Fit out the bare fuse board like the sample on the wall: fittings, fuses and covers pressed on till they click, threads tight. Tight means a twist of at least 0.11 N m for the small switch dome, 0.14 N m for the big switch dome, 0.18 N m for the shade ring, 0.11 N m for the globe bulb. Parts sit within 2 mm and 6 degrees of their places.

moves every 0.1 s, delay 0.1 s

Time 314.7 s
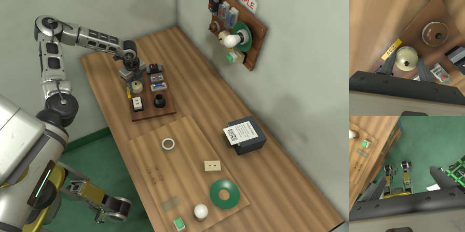C555 R462655248500600500478500402110e407613203 L453727449500600500578500562052e391639435

L500500500500548500500
L500500500500552500500e498507501
L500500500500552500500
L500500500500552500500
L500500500500553500500e497504500
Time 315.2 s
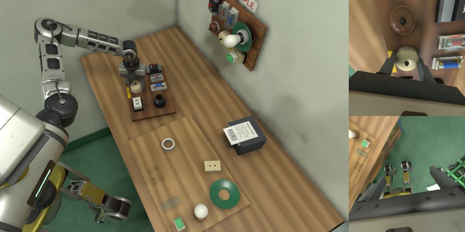C555 R462655248500600500478500402110e407613203 L453727449500600500596500472052e390641435

L500500500500553500500
L500500500500552500500
L500500500500552500500e498505501
L499500500500553500500
L499500500500553500500
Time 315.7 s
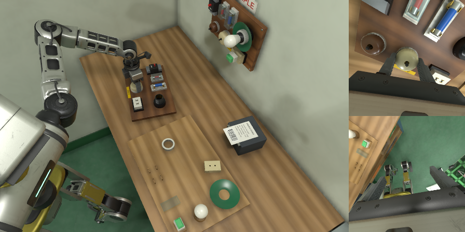C555 R462655248500600500478500402110e407612203 L453728449500600500527500404052e388643435

L499500500500552500500e498505500
L499500500500552500500
L499501500500553500500
L499501500500553500500e500505501
L499502500500552500500
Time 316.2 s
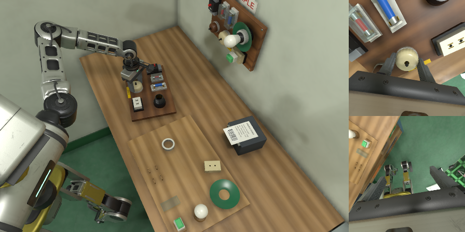C555 R462655247500600500478500402110e407613203 L453728449500600500433500425052e388645435

L500502500501552500500
L500502500501553500500e499503500
L500502500500553500500
L500501500500553500500
L500501500500553500497e498503500
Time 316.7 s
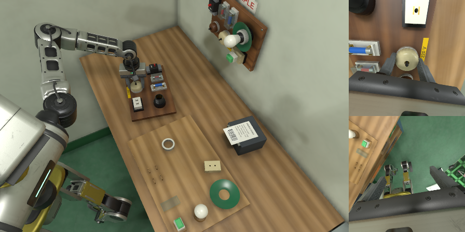C555 R462655247500600500478500402110e407613203 L453728449500600500401500515053e387646435

L500501500500552501500
L500501500500547500500
L500501499500538500500e498503500
L500500499500522501507
hold
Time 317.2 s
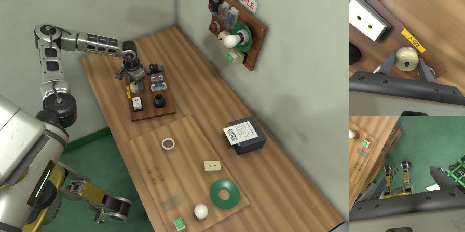C555 R462655248500600500478500402110e407613203 L453728449500600500436500577054e387648436

hold
hold
hold
L501500500500501500510
L501500500500501500507
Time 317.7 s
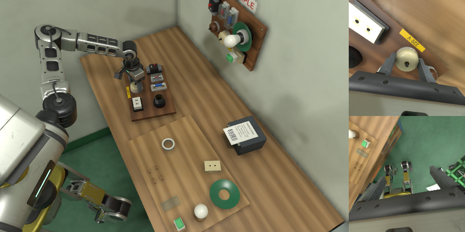C555 R462655247500600500478500402110e407613203 L453728449500600500437500578063e387648436

hold
hold
L499496500
L499488500
L500479497
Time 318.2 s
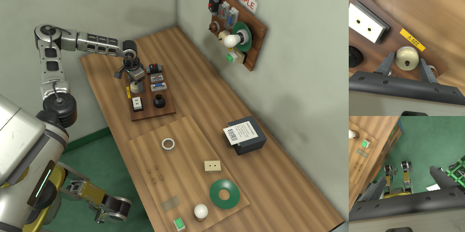C555 R462655248500600500478500402110e407613203 L453726449499600500438500578060e386647435

L503472492
L507474479500501500500
L511483463e502500501
L515493453500502500500
L516499450
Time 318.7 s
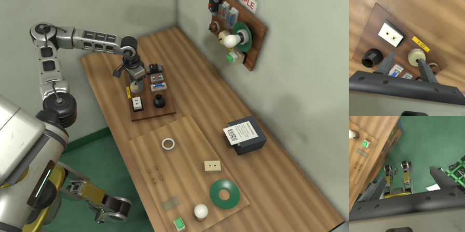C555 R462655248500600500478500402110e407613203 L457715434500600501439499579060e387646435

L516502449499502500482
L516503449499503500500
L516502449499503500500
L516502449500502500500e537515509
L515502449500502500500
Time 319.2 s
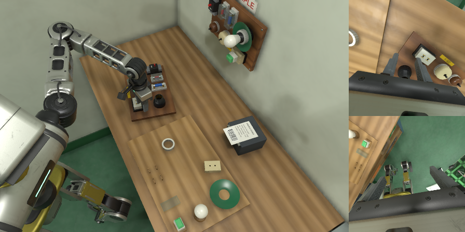C555 R462655247500600500478500402110e407613203 L466716406500600500443499582042e404650440

L516502450499502500500
L516503450499502500500
L516503449500503500500
L515502449500503500500
L516502449499502500500
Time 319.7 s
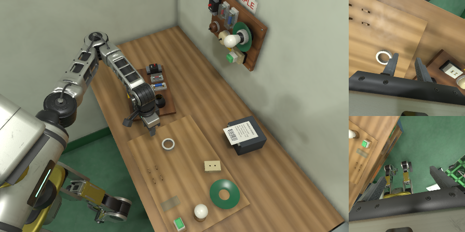C555 R462655248500600500478500402110e407613203 L474717378499600501447499585042e434661437

L516502449499502500500
L516502449500502499500
L515502449500502499500e550515464
L515502449500503500500
L516502449500503500500
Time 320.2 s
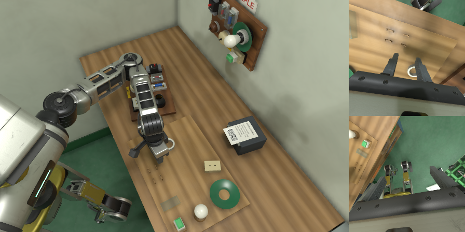C555 R462655248500600500478500402110e407613203 L483718350500600501450499587042e463671418

L516503449499502500500
L515502450499502500500
L515502451499503499500
L514502455
L512503462500502500500
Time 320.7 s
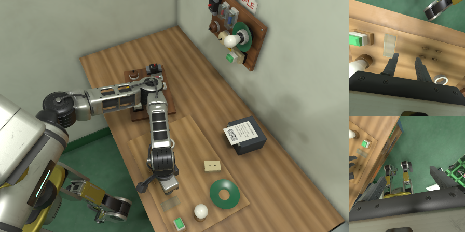C555 R462655247500600500478500402110e407613203 L491719325500600500454500589042e477674397

L509506473
L505510486
L502510495
hold
hold
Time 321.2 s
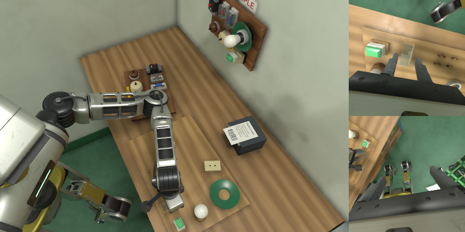C555 R462655248500600500478500402110e407613203 L494723314500600500455499589042e481676385

hold
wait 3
L499500501
hold
hold
hold
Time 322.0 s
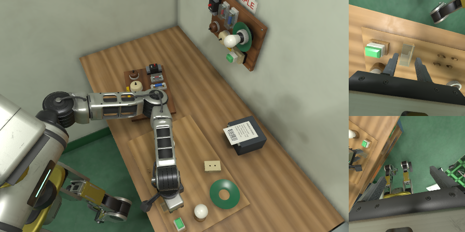C555 R462655248500600500478500402110e407613203 L494723315500600500455500589042e481676385

L501505500
L501510500
L501513500
L501514499
L500513499
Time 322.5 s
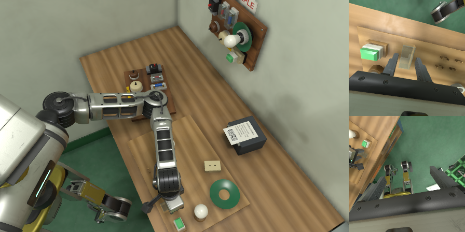C555 R462655248500600500478500402110e407613203 L494728315500600500455500589042e481679385

L499510500
L500507500
L501504500
hold
hold
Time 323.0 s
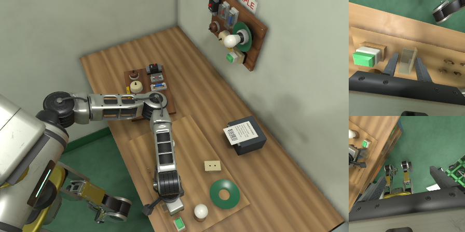C555 R462655247500600500478500402110e407613203 L494732315500600500455500589042e480680385

L500500500500499500460
L500500500500499500460
L500500500500500500471
hold
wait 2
L500492501
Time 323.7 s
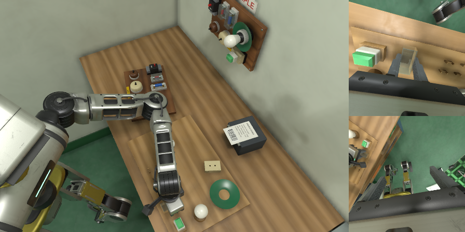C555 R462655247500600500478500402110e407613203 L494732315500600500454500589029e480680385

L499483504500498500500
L498478512500492500500
L497478522500486500500
L497482535500479500500
L495488545500473500500
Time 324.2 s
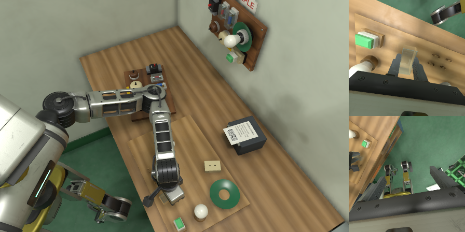C555 R462655247500600500478500402110e407613203 L493722324500600500437500578029e478676394

L494494550500469500500
L494496551500469501500
L494497551500469501500
L494496550500469500500
L494496551501469500500
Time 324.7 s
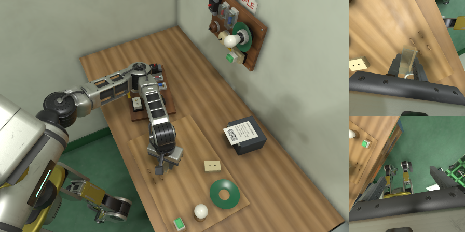C555 R462655248500600500478500402110e407613203 L490719352501600499404501529029e462672419

L494497551501469501500
L494497550500469501500
L494496550500469500500
L494496551500469500500
L494496551500469500500
